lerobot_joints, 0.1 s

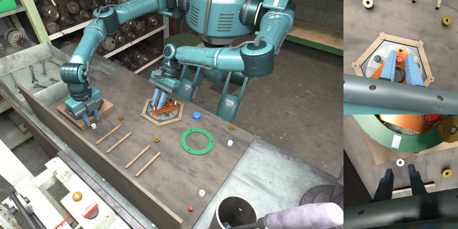R joints 83 25 -92 51 -92 83 -56, 612 -228 60, -1 -1 -100, -99 14 1, 29. L joints 88 6 -106 106 -126 78 -80, 424 -61 68, 49 -7 -87, -14 -99 0, 18. Torso joints 370. Base. Camera 933 313 650, -60 -36 -71, -52 86 0
{"right_j1.pos": 83.0, "right_j2.pos": 24.7, "right_j3.pos": -91.6, "right_j4.pos": 50.6, "right_j5.pos": -92.2, "right_j6.pos": 83.0, "right_j7.pos": -55.5, "right_grip.pos": 26, "left_j1.pos": 88.3, "left_j2.pos": 5.9, "left_j3.pos": -106.1, "left_j4.pos": 106.2, "left_j5.pos": -126.3, "left_j6.pos": 78.3, "left_j7.pos": -79.6, "left_grip.pos": 16, "t1.pos": 369.5, "forward.pos": 0.0, "left.pos": 0.0, "turn_left.pos": 0.0}

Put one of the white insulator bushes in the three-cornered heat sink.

{"right_j1.pos": 83.0, "right_j2.pos": 24.6, "right_j3.pos": -91.7, "right_j4.pos": 50.5, "right_j5.pos": -92.2, "right_j6.pos": 83.0, "right_j7.pos": -55.5, "right_grip.pos": 26, "left_j1.pos": 91.5, "left_j2.pos": 9.1, "left_j3.pos": -103.2, "left_j4.pos": 107.5, "left_j5.pos": -121.4, "left_j6.pos": 79.0, "left_j7.pos": -83.0, "left_grip.pos": 25, "t1.pos": 369.6, "forward.pos": -0.1, "left.pos": 0.0, "turn_left.pos": 0.0}
